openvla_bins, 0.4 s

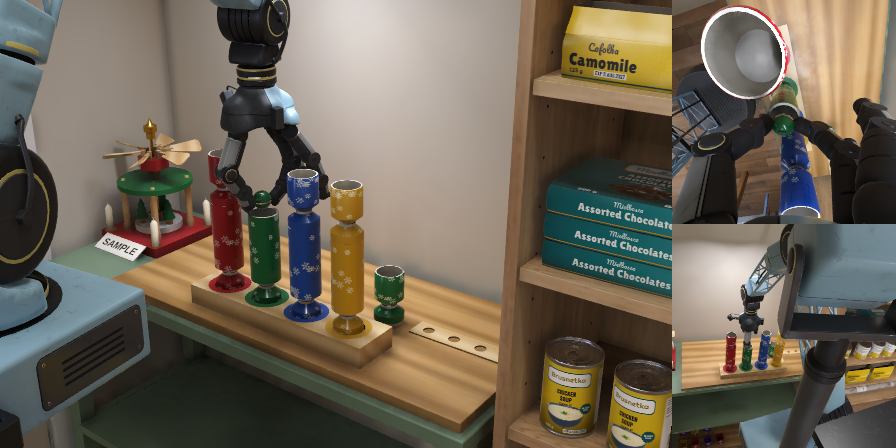R -116 -47 1404, 1 93 37, 83 -21 52, 23, tips 0 -25 176, 30 95 177, 0 21 177, -30 94 176. Camera 717, -1 -93 -38

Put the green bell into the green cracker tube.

128 129 129 128 128 128 18 128 119 131 128 128 128 128 140 133 128 128 128
